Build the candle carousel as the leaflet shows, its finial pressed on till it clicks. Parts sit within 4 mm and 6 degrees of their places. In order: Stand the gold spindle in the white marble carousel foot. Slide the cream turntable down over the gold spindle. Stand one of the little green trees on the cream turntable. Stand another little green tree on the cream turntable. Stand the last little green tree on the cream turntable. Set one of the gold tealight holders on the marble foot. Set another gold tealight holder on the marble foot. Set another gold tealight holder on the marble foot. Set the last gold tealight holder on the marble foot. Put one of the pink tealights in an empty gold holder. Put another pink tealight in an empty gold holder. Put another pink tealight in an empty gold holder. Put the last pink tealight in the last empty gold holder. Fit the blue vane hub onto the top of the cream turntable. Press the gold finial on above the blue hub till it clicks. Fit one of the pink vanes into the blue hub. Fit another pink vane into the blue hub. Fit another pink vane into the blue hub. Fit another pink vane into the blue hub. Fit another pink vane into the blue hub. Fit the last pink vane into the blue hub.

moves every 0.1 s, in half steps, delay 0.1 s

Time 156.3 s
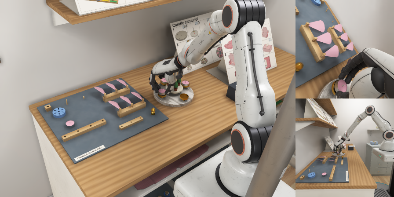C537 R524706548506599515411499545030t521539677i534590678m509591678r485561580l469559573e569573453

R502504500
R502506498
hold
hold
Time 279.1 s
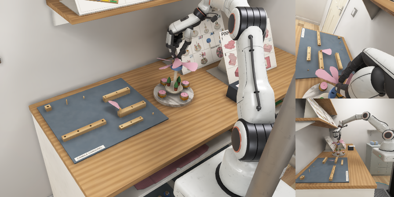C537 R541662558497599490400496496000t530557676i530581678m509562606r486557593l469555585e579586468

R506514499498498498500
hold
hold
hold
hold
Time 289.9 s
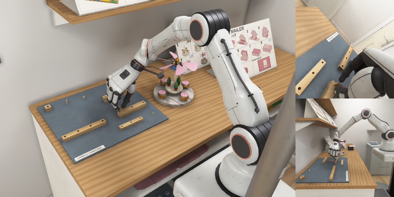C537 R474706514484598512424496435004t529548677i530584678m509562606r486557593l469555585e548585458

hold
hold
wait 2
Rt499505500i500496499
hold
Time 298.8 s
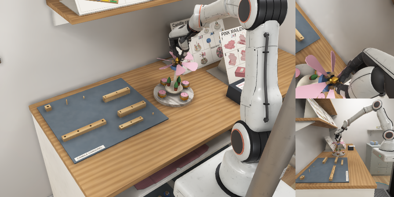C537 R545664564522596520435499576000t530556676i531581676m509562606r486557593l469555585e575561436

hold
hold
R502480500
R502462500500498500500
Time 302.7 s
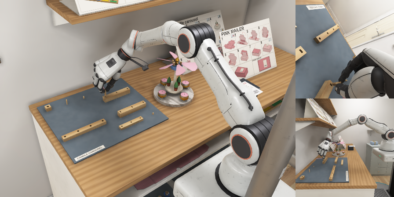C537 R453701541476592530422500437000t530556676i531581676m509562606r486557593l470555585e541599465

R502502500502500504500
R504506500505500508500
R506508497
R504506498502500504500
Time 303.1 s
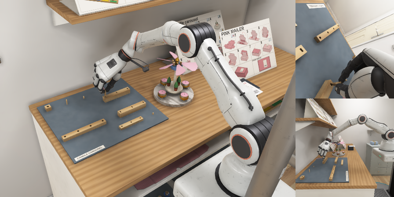C537 R453702542473591532422499437000t530556676i531581676m509562606r486557593l470555585e542598465

R502506500
R502506500
R502504498
hold
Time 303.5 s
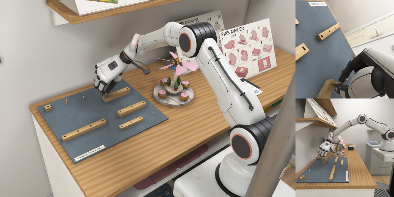C537 R454704542472590533422498437000t530556676i531581676m509562606r486557593l470555585e542598466

hold
hold
R502504500
R502512500
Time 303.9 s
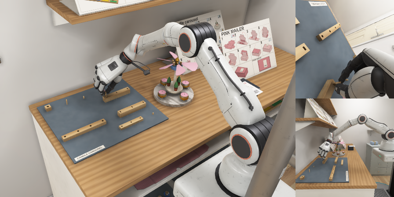C537 R454704541472590533422498437000t530556676i531581676m509562606r486557593l469555585e542598466

R502514498
R502508498
hold
hold
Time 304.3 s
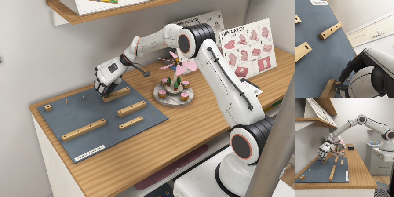C537 R454707541472590533422498437000t530556676i531581676m509562606r486557593l469555585e542600466

hold
Rt503496500i499502500
Rt503497500
Rt503497500
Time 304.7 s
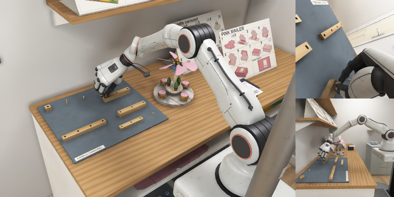C537 R454707541472590533422498437000t531556676i530581676m509562606r486557593l469555585e542600466

Rt501499500i500502500
Rt498498501i500503501
Rt497497501i501502501
Rt497497501i500499500
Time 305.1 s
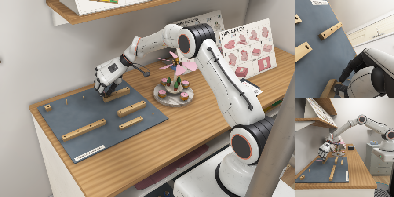C537 R454707541472590533422498437000t533552676i530584676m509562606r486557593l470555585e542600466

Rt498498501i500498500
hold
Ri500499500
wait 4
R500496500
R500494500
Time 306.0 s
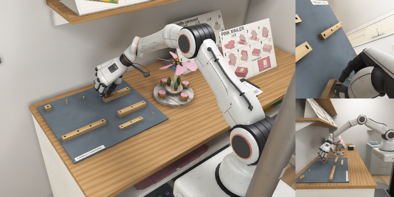C537 R453707542472590533422499437002t530549677i530583677m509562606r486557593l470555585e542600466

R502494498
R502490498
R502472498
R502458500
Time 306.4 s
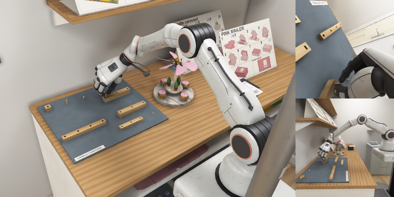C537 R453704541472590533422498437002t530549677i530583677m509562606r486557593l470555585e542598465

R502468500
R502488498
hold
hold
R502498500t500498500
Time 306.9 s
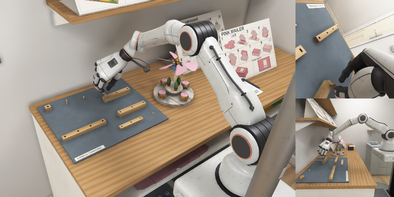C537 R453700541472590533422498437002t530549677i530583677m509562606r486557593l470555585e543596465

hold
hold
hold
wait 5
R500496500494498497500i500501501
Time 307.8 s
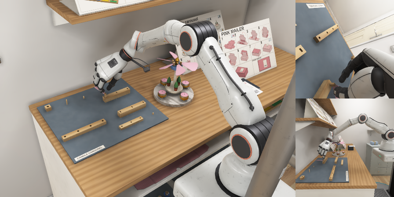C537 R453700541472590533422498437003t529547677i530583677m509562606r486557593l469555585e543597465

R498496502485498491500
R497496506481498488500i500501501
R495496507481498486500
R495496507483498486500
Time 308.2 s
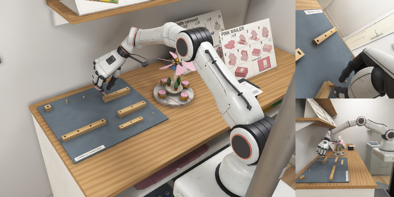C537 R453700542479596520423497436004t530547677i530584678m509562606r486557593l470555585e540607469

R496498502485498487500
R500500500
hold
hold
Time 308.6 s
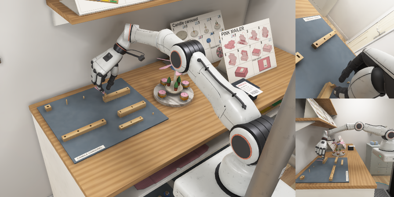C537 R453700542484598513424497435004t530547677i530584678m509562606r486557593l470555585e537617472

hold
hold
R504514500496502502500
R504528502494502505500
R504532502
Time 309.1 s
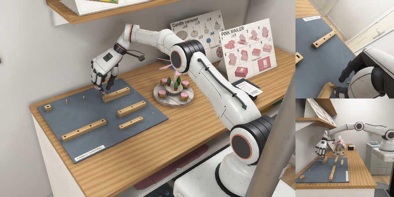C537 R453702542483598512423495436004t530547677i530584678m509562606r486557593l470555585e538620473

R502522500
R502510498
R502502498
hold
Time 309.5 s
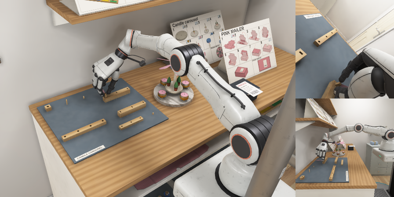C537 R453707542482598511423493436004t530547677i530584678m509562606r486557593l470555585e538621474

hold
Rt499504500i500496499
Rt499507499
Rt500508498i501496498
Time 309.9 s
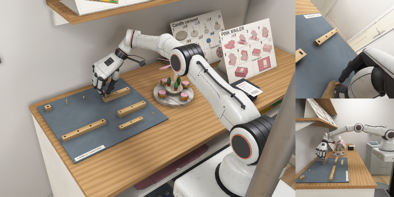C537 R453707542482598511423493436001t529549677i530582678m509562606r486557593l470555585e538621474

Rt501508498i500496499
Rt501508498i500496499
Rt502508498i500496499
Rt502508497
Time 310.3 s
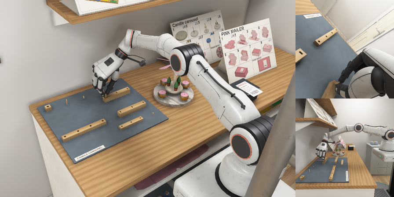C537 R453707542482598511423493436000t529556676i531581677m509562606r486557593l469555585e538621474

hold
Ri499495498
Rt501506498
Ri499494498
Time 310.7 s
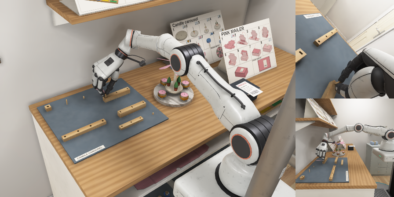C537 R453707542482598511423493436000t530557675i531581677m509562606r486557593l470555585e538621474

hold
hold
R502494498
R502490498
R502484498
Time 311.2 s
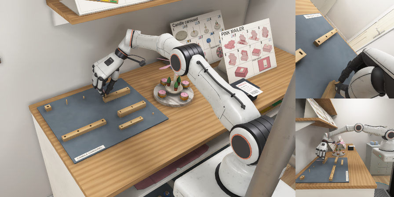C537 R453706542482598511423493436000t530557675i530581677m509562606r486557593l469555585e538621473

R502480498
R502476500
R502476500
R502484498
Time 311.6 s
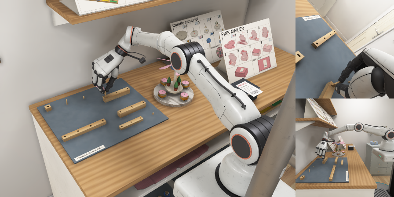C537 R453702542482598511423493436000t530557675i530581677m509562606r486557593l470555585e538619473

hold
R502498498
hold
R504496498
R510484497
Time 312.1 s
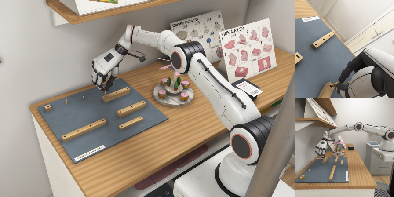C537 R453701542482598511423493436000t530557675i530581677m509562606r486557593l470555585e538618473

R518470496500504500500
R536458495500512500500
R550454493500522502500
R556454495500534502500
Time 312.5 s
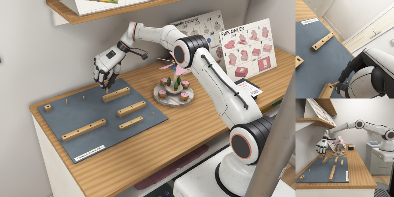C537 R458695542483598513419493441000t530557675i530581677m509562606r486557593l469555585e543603469

R556458495500542502500
R558458494500546500500
R562454494500550500500
R568452495502554502500
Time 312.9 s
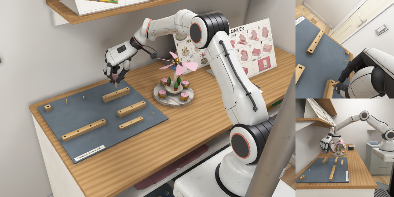C537 R470686541486597518405492470000t530557675i530581677m509562606r486557593l470555585e553582458

R576448499502556502500
R582446500502554500500
R587442504502552500500
R595440507502550500500
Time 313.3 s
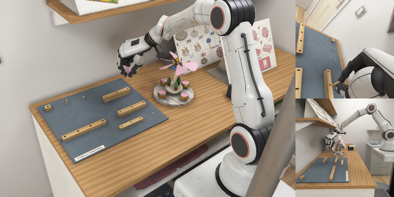C537 R485676541492597522401490507000t530557675i530581677m509562606r486557593l469555585e561569445

R599438508502548498500
R600440512502542498500
R600442516502538498500
R602446520502534496500
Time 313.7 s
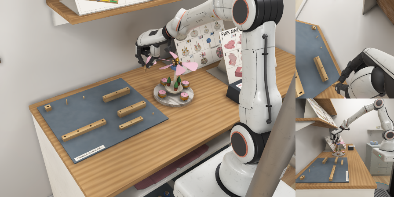C537 R509662544500597525411488545000t530557675i530581677m509562606r486557593l469555585e573558427

R603448522502530496500
R601454528502526498500
R604462534500524498500
R596474539500520496500
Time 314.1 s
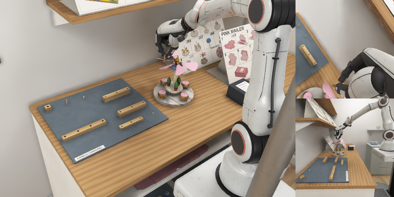C537 R532651549505597525424488563000t530557675i530581677m509562606r486557593l470555585e578556421

R584488542500516496500
R560510542502512496500
R538530541502508498500
R514546537502506498500
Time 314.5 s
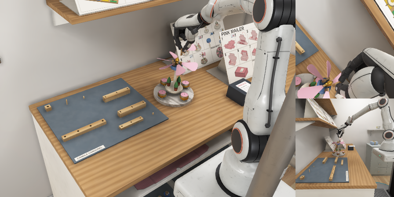C537 R548651558509597524431488572000t530557675i530581677m509562606r486557593l469555585e579557426

R495556529
R484552520502502498500
R483540514
R488520505
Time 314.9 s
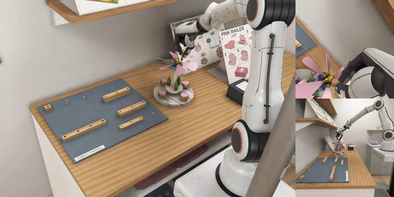C537 R548661563510597524433489574000t530557675i530581677m509562606r486557593l470555585e578560432

R494506501
hold
hold
hold
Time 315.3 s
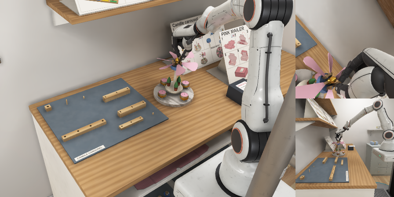C537 R546664564510596524433489574000t530557675i530581677m509562606r486557593l470555585e578561434

hold
hold
R500498496
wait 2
R500500498
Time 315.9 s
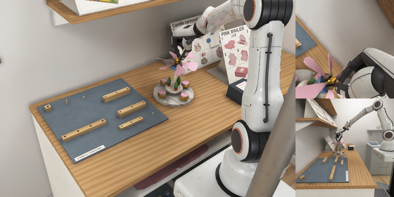C537 R546664564510596525433488574000t530557675i530581677m509562606r486557593l469555585e578561434

R500504498
R500504496
R502504496
R502504498
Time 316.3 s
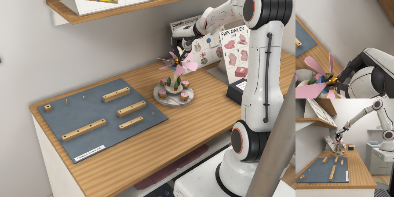C537 R546665564510596525433488574000t530557675i530581677m509562606r486557593l469555585e577561434

R502504498
R500502498
hold
hold
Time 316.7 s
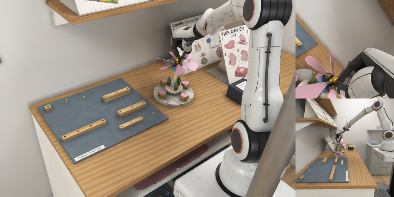C537 R546666564510596525433488574000t530557675i530581677m509562606r486557593l470555585e577561435

hold
R502500500498500502500
R504500500495500507500
R504502502495500507500
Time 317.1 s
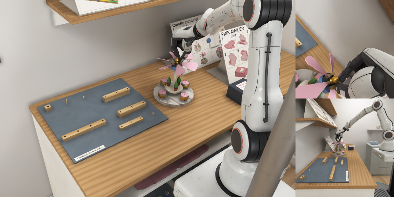C537 R546666564509597523433489574000t530557675i530581677m509562606r486557593l470555585e577561435

R504500502496500504500
hold
hold
hold
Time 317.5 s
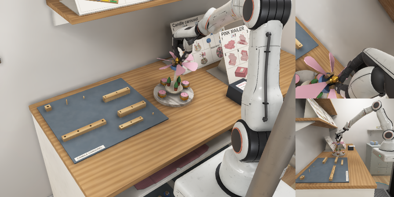C537 R546667564506598521434488574000t530557675i530581677m509562606r486557593l469555585e578562437

hold
Rt501501501i500502500
hold
hold
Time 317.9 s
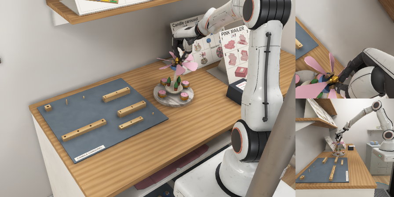C537 R546667564506598521434488574000t530557676i531583677m509562606r486557593l469555585e578562437

Rt500499501i499502500
Rt500497501
Rt500495501i500502500
Rt499498501i501500500
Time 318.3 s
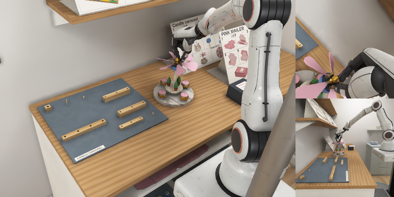C537 R546667564506598521434488574000t530555677i530585677m509562606r486557593l470555585e578562437

Rt499500500
hold
hold
hold
